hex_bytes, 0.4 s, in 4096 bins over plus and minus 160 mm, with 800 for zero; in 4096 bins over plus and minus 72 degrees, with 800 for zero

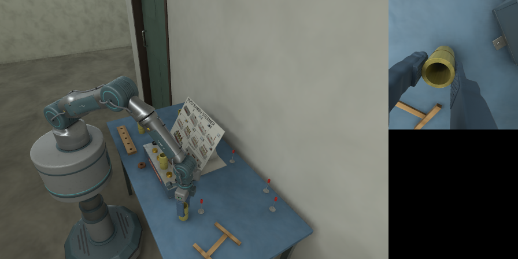R -29 942 682, 0 100 0, 38 0 92, 42. Base. Camera 1009, 1 60 80, 100 -1 0

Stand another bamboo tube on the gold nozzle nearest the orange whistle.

80A80563C800800800A34800800800
